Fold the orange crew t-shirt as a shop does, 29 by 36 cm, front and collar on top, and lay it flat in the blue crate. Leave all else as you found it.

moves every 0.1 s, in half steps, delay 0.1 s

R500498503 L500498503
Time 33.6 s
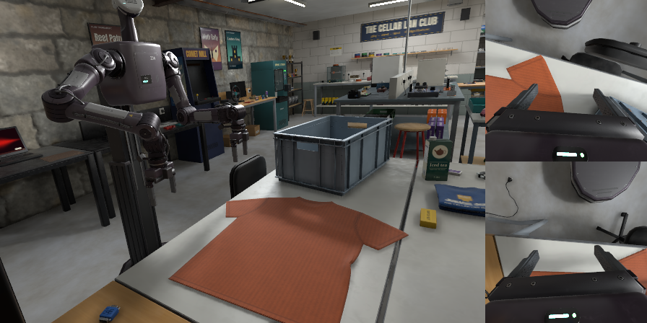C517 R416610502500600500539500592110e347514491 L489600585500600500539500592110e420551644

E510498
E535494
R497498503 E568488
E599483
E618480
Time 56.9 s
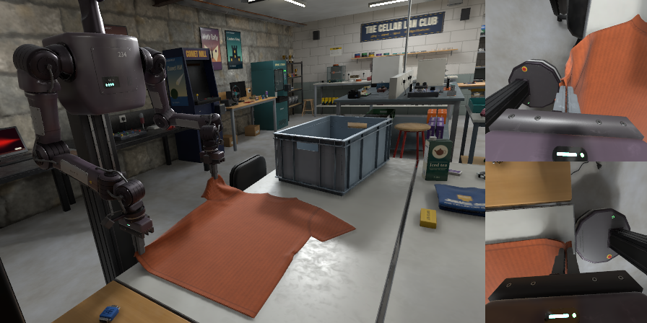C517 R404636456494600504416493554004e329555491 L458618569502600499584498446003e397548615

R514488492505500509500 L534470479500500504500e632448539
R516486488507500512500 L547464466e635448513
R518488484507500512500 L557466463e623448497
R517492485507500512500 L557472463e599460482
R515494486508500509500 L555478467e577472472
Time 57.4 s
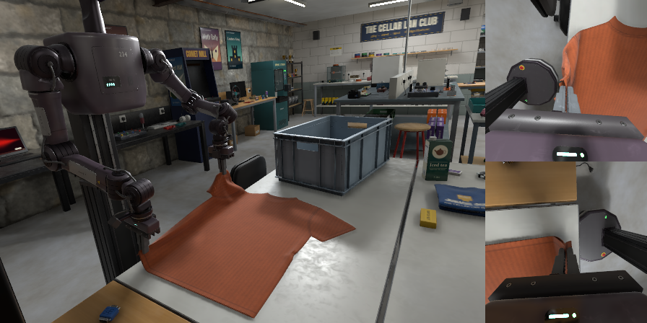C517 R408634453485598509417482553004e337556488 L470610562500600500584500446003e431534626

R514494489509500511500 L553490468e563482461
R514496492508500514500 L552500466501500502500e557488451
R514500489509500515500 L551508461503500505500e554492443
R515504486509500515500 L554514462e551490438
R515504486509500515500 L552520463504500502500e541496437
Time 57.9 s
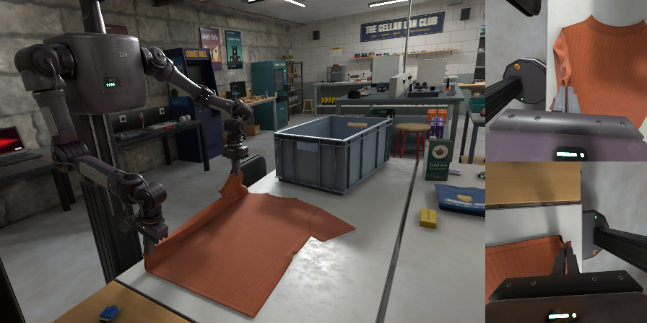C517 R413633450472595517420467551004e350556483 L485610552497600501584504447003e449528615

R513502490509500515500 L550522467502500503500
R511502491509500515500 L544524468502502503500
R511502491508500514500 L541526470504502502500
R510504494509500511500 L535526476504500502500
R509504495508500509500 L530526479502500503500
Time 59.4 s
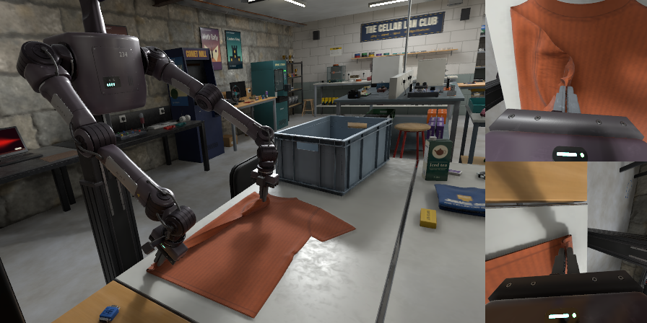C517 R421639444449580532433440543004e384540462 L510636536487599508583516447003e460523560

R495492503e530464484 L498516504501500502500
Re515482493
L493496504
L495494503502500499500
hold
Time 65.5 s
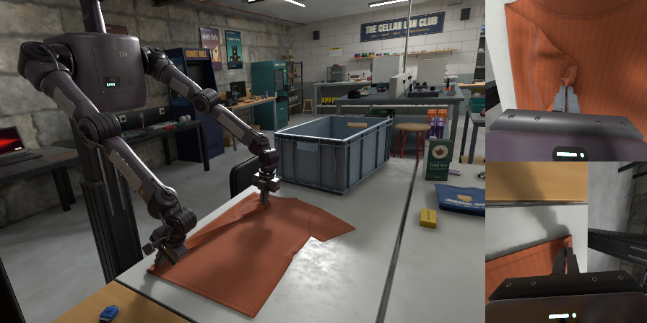C517 R421639444449580532433439543006e391532458 L511640536485598509583518447003e457527560

hold
R495492503500500500497
hold
R493494504500500500496
R492494502500500500509
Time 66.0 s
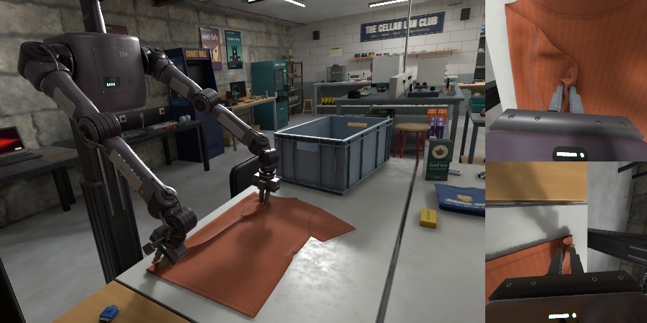C517 R421639444449579532433439543014e391532458 L511640536485598510583518447013e457527560

hold
R495494503500500500512 L494494501500500500510
R493494504
hold
hold
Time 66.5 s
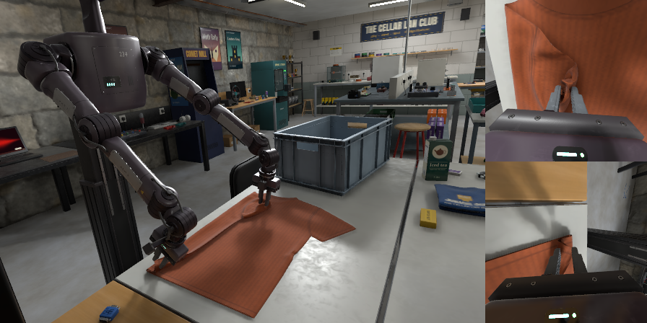C517 R421639445448579532433439543021e391533458 L511640536485598510583518447023e457527560

R494494501500500500510 L492494502499500498511
hold
R493494504500500500511 L495492503500500500511
hold
hold
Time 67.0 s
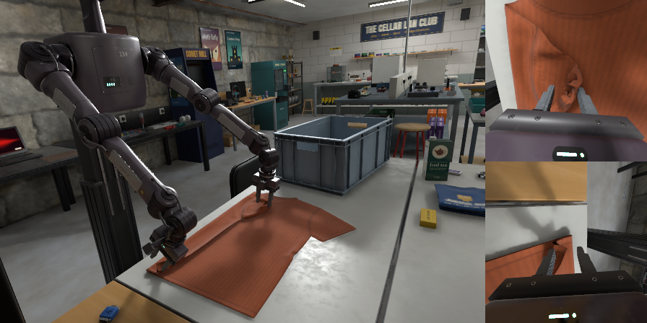C517 R421639445448579532433439543042e391533458 L511639536485598509583518447045e458527561

R494494501
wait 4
L492496502
hold
L490494504 B502501500
L488492503 B503501499
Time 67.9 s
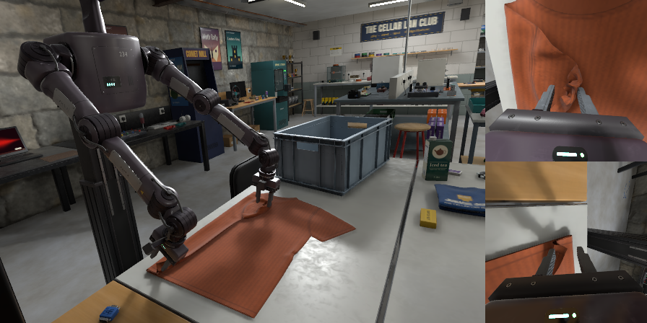C517 R421639444448579532433439543042e391533458 L511640536485598509583518447045e457527561

L487494506 B504501499
L485496507 B505502499
L481494507 B506502499
L479494508e502502503 B507502499
L477494509e500506507 B508503499
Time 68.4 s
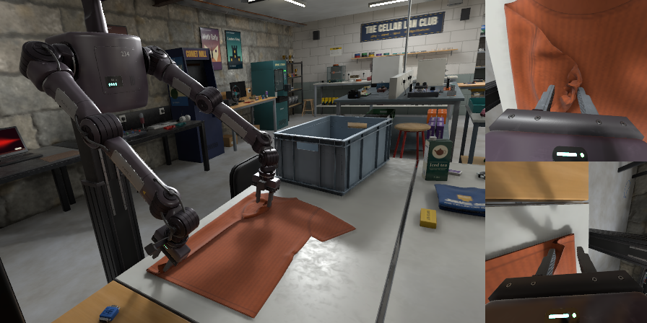C517 R423639444449579533433439543042e393533458 L511639536485598509583518447045e461525560

L475494509499498498500e497508511 B509503499
L477494509 B510503499
L471496511 B511504499
L470494512e493518535 B512504498
L468496513e494516532 B512504498
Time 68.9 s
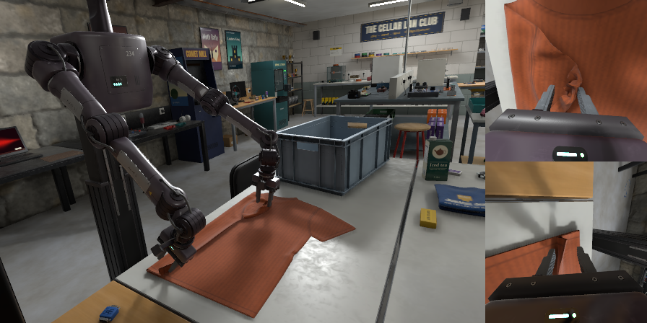C517 R428639442449579533434439543042e398533456 L511639536486599509583517447045e465529565

L467496511e491516534 B513504498
L464496511e488518534 B514505498
L467496511500498500500e488516529 B514505498
L467498511 B514505498
L465498513 B515505498
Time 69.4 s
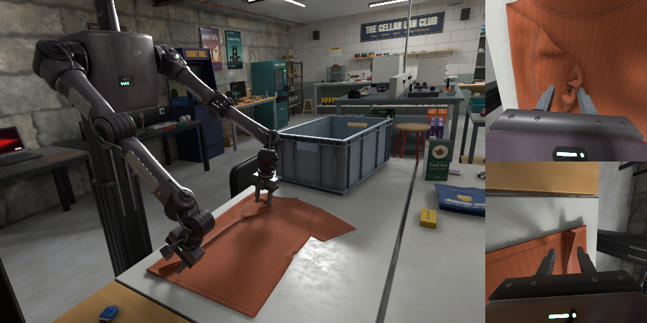C517 R435639440449579533434439544042e405533454 L510639536486599509583517447045e470535575

L465498513 B516505497
L467498512 B516505497
L467498512 B516505498
L465498513501498502500 B516505498
L464498514 B516505498
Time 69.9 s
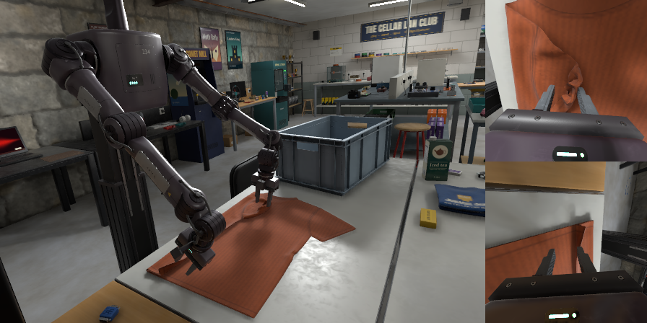C517 R443639437449579534434439545042e413533452 L510639536486599509583517447045e475538581

L464498511 B515505498
L465498513 B515505498
L465498513 B516505497
L466498510 B516505497
L469498511500498500500 B515505498
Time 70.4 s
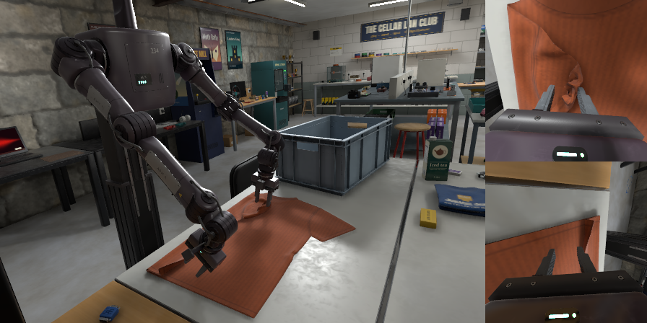C517 R451639434450579534435439545042e421533449 L510639536485598510583518447045e480540585

L469498511 B514505498
L469498511 B514505498
L472498512 B513505498
L473498511 B512504498
L472498509 B512504498
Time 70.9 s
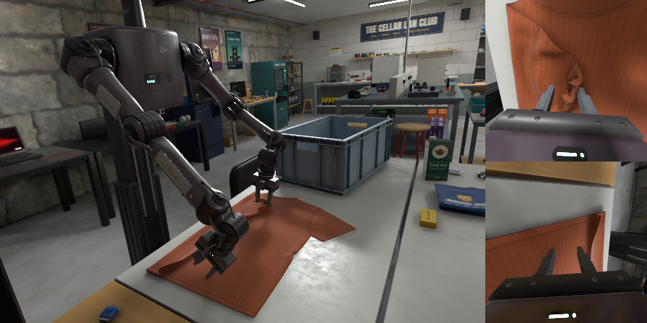C517 R458639432450579535435439546042e428533447 L510639536485598510583518447045e485541589

L474498508500498500500 B511504498
L477500508 B510503499
L478498507 B509503499
L480498506 B509503499
L483498504 B508503499
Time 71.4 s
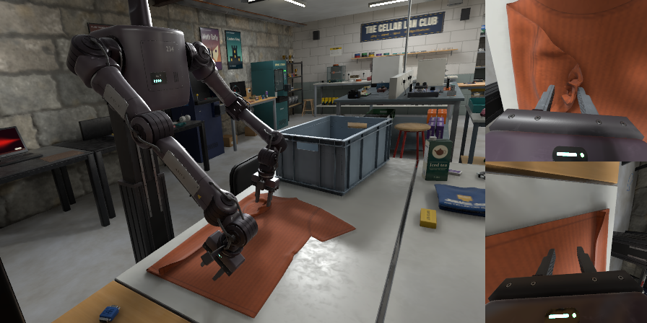C517 R463639430450579535435439546042e434533445 L510639536485598510583518447045e489541591

L485500506 B507502499
L486498505 B505502499
L488498503 B504501499
L491498504 B503501499
L492498503 B502501500
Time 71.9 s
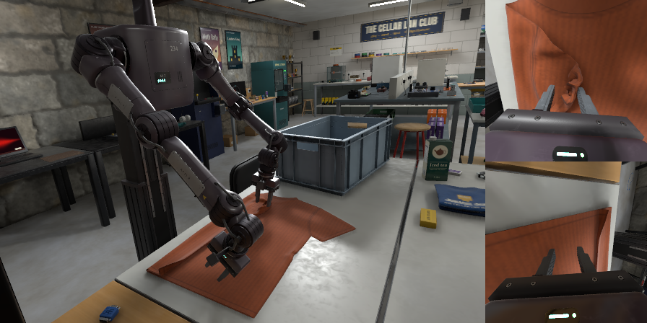C517 R467639429450579535436439546042e437533444 L510639536485598510583518447045e491541592

hold
hold
hold
hold
R490496500499500498500e467540523 L499500498499500498500
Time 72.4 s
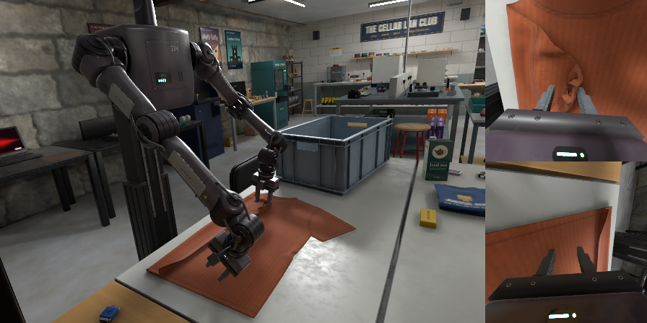C517 R467639429450579535436439546042e438533444 L510639536485598510583518447045e492541592

R482490502498498497500e431574548 L502502499498500497500
R475486510497498495500 L500502500498500497500
R478486510497500495500 L499502498498500497500
R477488509497498495500 L501504497497500495500
R471484508496496491500 L507506495495498493500
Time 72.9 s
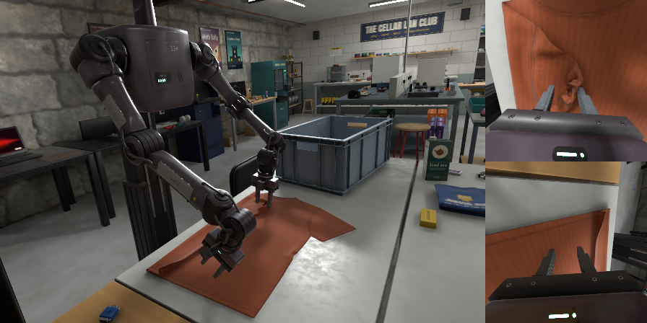C517 R463636430453582533433443547042e423547454 L510640536488599508583515446045e491541593

R462482512495496489500 L508508494494498492500
R456482513493498490500 L508506494495500489500
R456484513493498490500 L508504494496500491500
R457488512493498490500 L512504492495500493500
R456492513493498490500 L514504488497500495500
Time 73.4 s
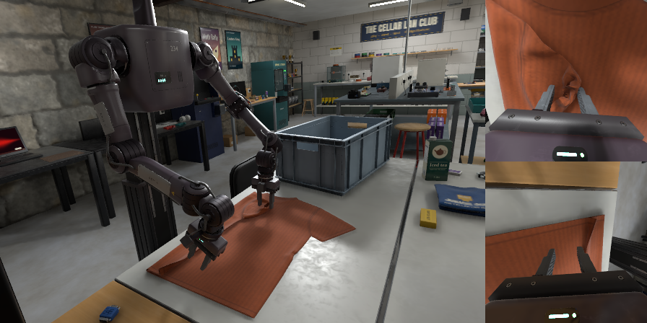C517 R453632433461588526426453549042e404555464 L513642534495600503584506447045e490540596

R457496515492496488500 L515502487497500495500
R455498516492498488500 L515502487
R450500520494500487500 L516502489498500497500
R444502521494500487500 L518500488497500495500
R441502524492500488500 L516498489
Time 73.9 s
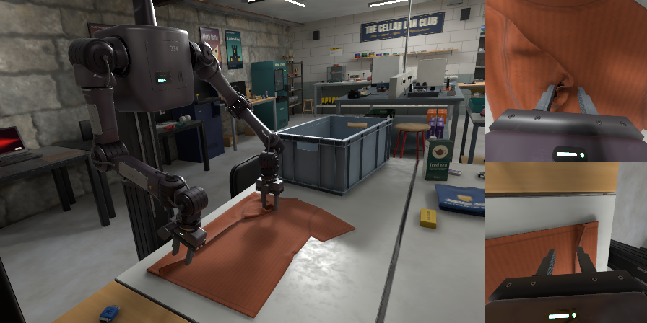C517 R441631437471594519421465550042e386556475 L518643531499600501584501446045e491540594

R441502524491500487500 L514498488
R441502524491500487500 L514498488
R441502524491500487500 L514498488
R441502524491500487500 L514498488
R447502522494500487500 L515498490
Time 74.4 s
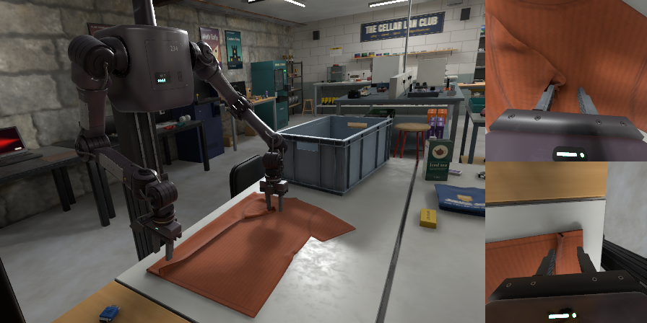C517 R424632444483598511418480553042e367551489 L523643527500600500584500446045e493541591

R453502520494500487500 L515498490
R460504516491500487500e473468550 L515498490
R466504511492500488500 L514500488
R472510509494500492500 L515500490
R477522509495500493500 L515498490
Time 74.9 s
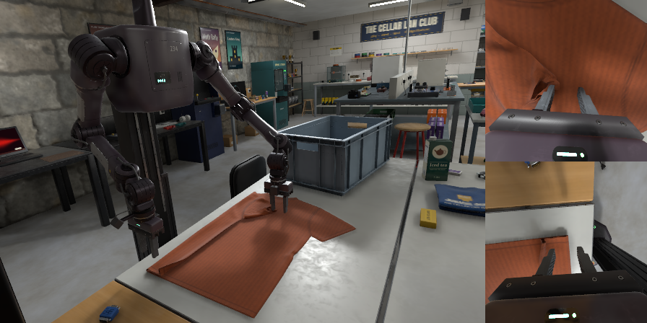C517 R413633448494600504416493554042e358542503 L527643524500600500584500446045e495541586

R477534509497500495500 L515496487
R480538506497500495500 L517494486
R485536503497500495500 L516494489
R491524501 L516488489
R497514499498500497500 L516482489
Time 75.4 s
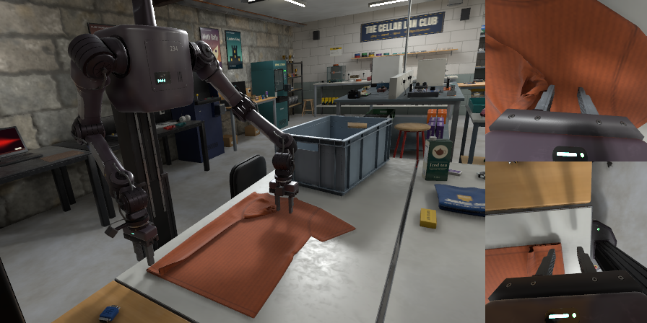C517 R409642450499600501416499554042e357540506 L532642521500600500584500446045e497541582

R505506494 L518476488
R515502487 L518472488
R525500483 L516470489
R530500480 L518468488
R535498476 L520468486
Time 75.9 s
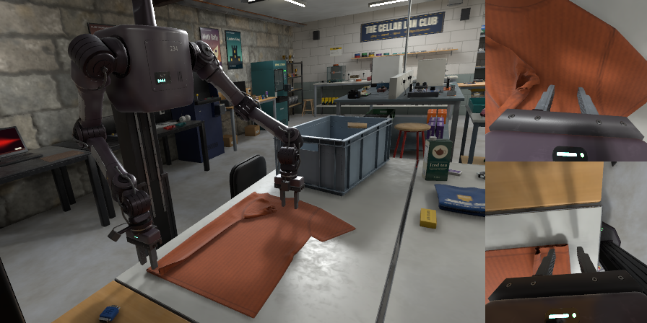C517 R413643447500600500416500554042e359542504 L538635518500600500584500446045e500540579

R536498478 L520468486
R532500480e526518482 L518466488
R530500480 L518468488
R531498478 L520470486
R531498478 L518474488
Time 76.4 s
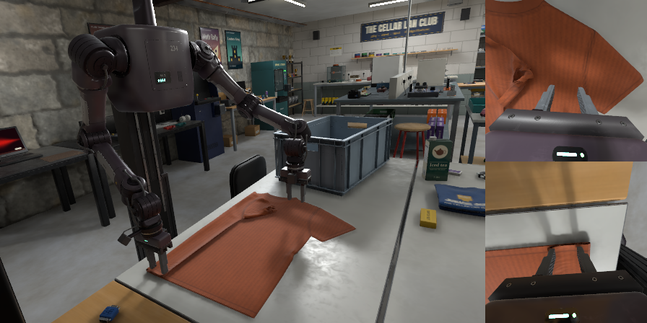C517 R423643441500600500416500554042e365547498 L543627514500600500584500446045e503538575

R531498478 L520474486
R531498478 L520476486
R534498479 L520478486
R536496478 L520478486
R536494475 L520478486
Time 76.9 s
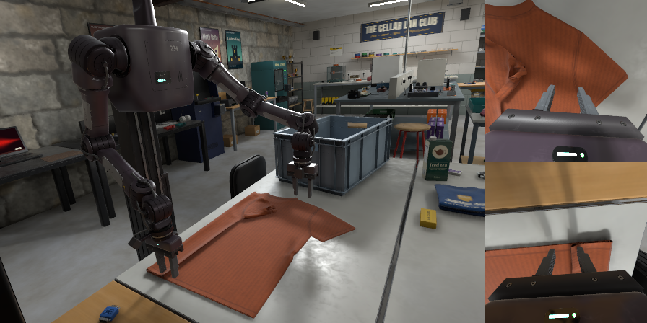C517 R432643435500600500416500554042e370551491 L550621510500600500584500446045e507535570

R536488475 L520478486
R539478476 L520478486
R539468476 L520480486
R541458474 L520478484
R543452475 L521478485
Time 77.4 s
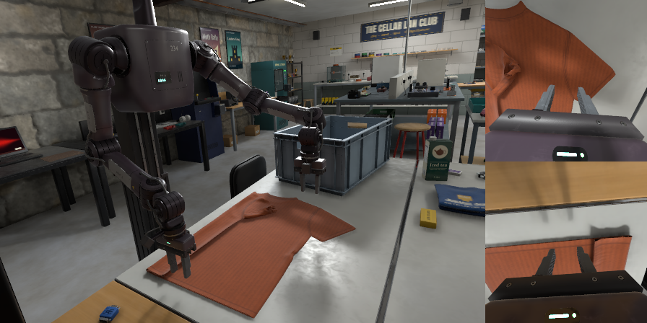C517 R444637428500600500416500554042e377554484 L556615506500600500584500446045e510532565

R545450474 L521480485
R544448472 L521480485
R544448472 L521480485
R542452473 L520480486
R542458473 L519480485
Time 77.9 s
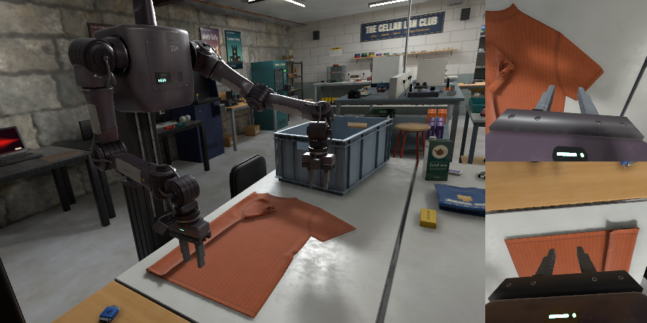C517 R456623420500600500416500554042e385556477 L562610502500600500584500446045e513527558

R542460473 L521480485
R543462475 L521480485
R543462475 L521480485
R542462473 L521482485
R542462473 L521482485
